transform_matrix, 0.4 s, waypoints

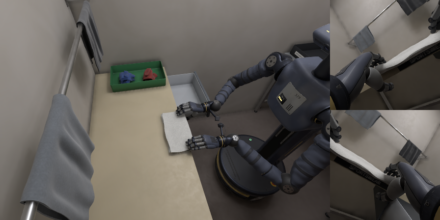R 612 -138 801, 81 9 -57, 57 3 82, 69, tips 15 5 124, 21 88 125, 4 89 125, -13 89 122, -28 91 108. L 601 63 801, 82 -2 -57, -57 -3 -82, 69, tips 15 -5 124, 21 -89 125, 4 -89 125, -13 -89 122, -28 -92 108. Base. Camera 814 494 1636, -10 -64 -76, -99 15 0
right matrix: -0.093 0.573 0.814 0.612 0.995 0.028 0.094 -0.138 0.032 0.819 -0.573 0.801; gripper: 0.069; thumb: 0.015 0.005 0.124; index: 0.021 0.088 0.125; middle: 0.004 0.089 0.125; ring: -0.013 0.089 0.122; little: -0.028 0.091 0.108
left matrix: 0.005 -0.569 0.822 0.601 -0.999 -0.032 -0.015 0.063 0.035 -0.822 -0.569 0.801; gripper: 0.069; thumb: 0.015 -0.005 0.124; index: 0.021 -0.089 0.125; middle: 0.004 -0.089 0.125; ring: -0.013 -0.089 0.122; little: -0.028 -0.092 0.108
base: 0.000 0.000 0.000

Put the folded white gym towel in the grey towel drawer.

right matrix: -0.093 0.574 0.813 0.613 0.995 0.027 0.095 -0.137 0.032 0.818 -0.574 0.788; index: 0.021 0.089 0.125
left matrix: 0.004 -0.569 0.822 0.602 -0.999 -0.031 -0.016 0.062 0.034 -0.822 -0.569 0.789; little: -0.027 -0.091 0.109
